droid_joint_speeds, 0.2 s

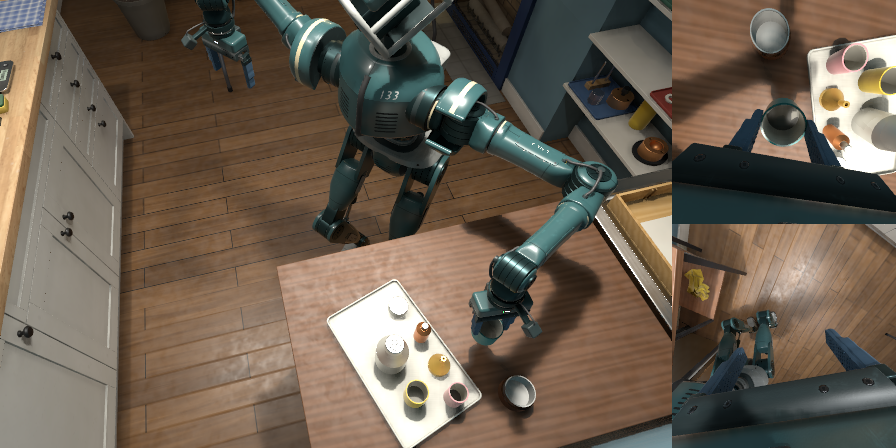R joints 15 119 21 122 -45 102 -141, 261 -324 1186, 0 0 -100, 0 -100 0, 110. L joints 101 90 -96 102 -97 89 -123, 390 521 980, 12 12 -99, 71 -70 0, 57. Torso joints 385. Base. Camera 825 452 1918, -41 -33 -85, -60 80 -3

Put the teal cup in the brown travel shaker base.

[0.00, 0.00, 0.00, 0.00, 0.00, 0.00, 0.00, 0.00, -0.10, -0.27, 0.08, -0.98, 0.01, -0.09, -0.50, 0.57, 0.000, 0.000, 0.000, 0.00]
